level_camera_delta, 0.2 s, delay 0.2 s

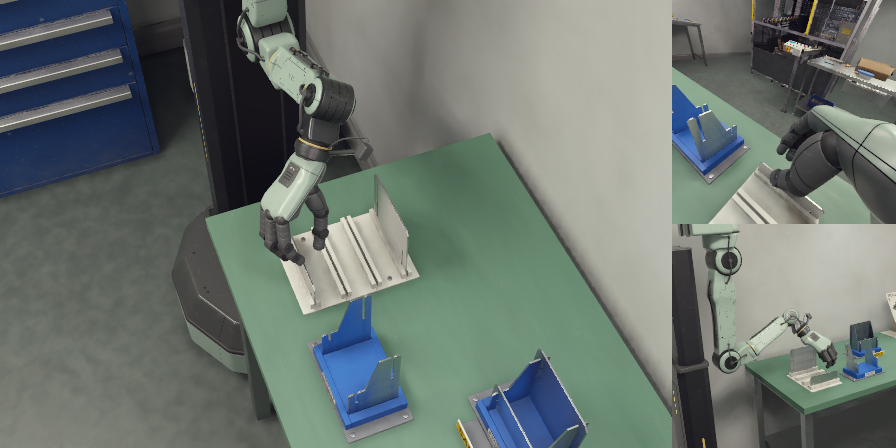R -40 1318 884, 22 93 -31, -80 -1 -59, 26, tips 20 33 149, 27 79 150, 6 79 150, -16 79 146. Camera 1442, 1 82 58, 100 -1 0

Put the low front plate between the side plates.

R488519520502528500499t500500500r500500500
